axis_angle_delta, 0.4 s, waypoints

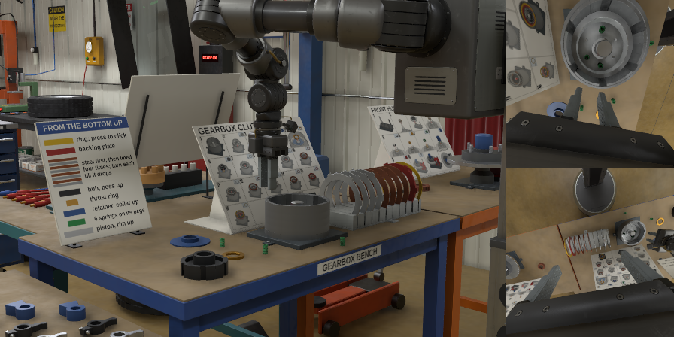R 356 -149 1355, 0 0 -100, 0 100 0, 110. L 469 203 962, 0 0 -100, -97 24 0, 28. Camera -720 1420 1268, 71 -69 -16, -70 -71 0

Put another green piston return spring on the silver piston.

right position: 0.0 0.0 0.0; rotation: -0.34 0.20 -0.92 0.1
left position: 3.0 12.2 -9.2; rotation: 0.19 -0.18 -0.97 1.5
